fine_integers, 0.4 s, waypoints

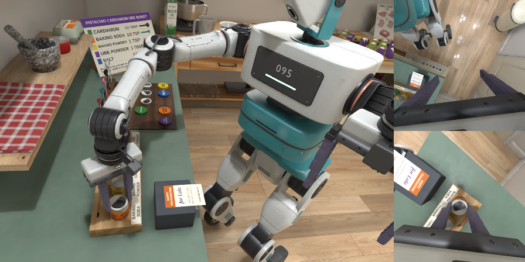R 596 -103 92, 0 0 -100, 100 -3 0, 49. L 348 301 331, 0 0 -100, 0 100 0, 128. Base. Camera 757 314 684, -56 -56 -62, -76 64 11
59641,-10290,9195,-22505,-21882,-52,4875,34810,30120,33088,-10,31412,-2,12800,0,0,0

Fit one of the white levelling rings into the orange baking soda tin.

59642,-10289,9195,-22507,-21888,-44,6075,34840,30118,33073,-18,31419,3,12800,4,0,3
